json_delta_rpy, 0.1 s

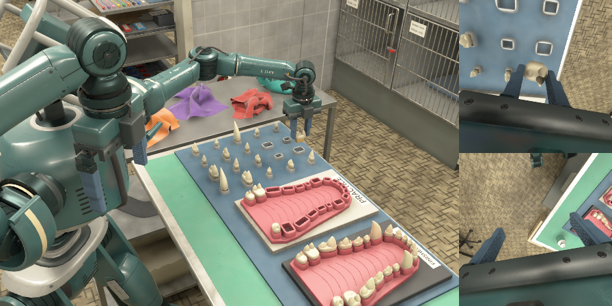R 299 -186 477, 0 0 -100, 0 100 0, 110. L 407 626 101, 1 0 -100, 76 65 1, 36. Base. Camera 654 -656 910, -29 77 -57, 94 35 -1

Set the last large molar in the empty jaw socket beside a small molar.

{"left": {"position": {"x": 4.8, "y": -29.1, "z": 1.3}, "rotation": {"roll": -0.1, "pitch": 0.1, "yaw": -6.7}, "grip": 0.01}}
